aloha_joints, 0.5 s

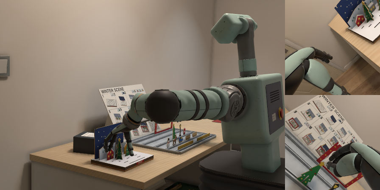R joints 7 84 -13 114 27 -36 78, 524 -423 106, 46 -1 -89, 89 -2 46, 7, tips 17 45 99, 17 65 105, 4 65 106. L joints 19 94 -17 140 74 -74 86, 403 310 125, -1 0 -100, -100 0 1, 81, tips 13 10 103, 18 -89 104, 3 -90 105. Torso joints 214. Base. Camera -370 1470 508, 51 -85 -13, -86 -51 4
[0.336, 1.648, -0.294, 2.445, 1.296, -1.297, 1.506, 1.00, 0.013, 0.010, 0.103, 0.018, -0.089, 0.104, 0.003, -0.090, 0.105, 0.115, 1.458, -0.225, 1.995, 0.479, -0.634, 1.362, 0.09, 0.017, 0.045, 0.099, 0.017, 0.065, 0.105, 0.004, 0.065, 0.106, 0.214, 0.000, 0.000, 0.000]

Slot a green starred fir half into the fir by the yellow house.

[0.336, 1.649, -0.293, 2.445, 1.296, -1.297, 1.507, 1.00, 0.013, 0.010, 0.103, 0.018, -0.089, 0.104, 0.003, -0.090, 0.105, 0.219, 1.437, -0.327, 1.957, 0.542, -0.659, 1.313, 0.09, 0.017, 0.045, 0.099, 0.017, 0.065, 0.105, 0.004, 0.064, 0.105, 0.214, 0.000, 0.000, 0.000]
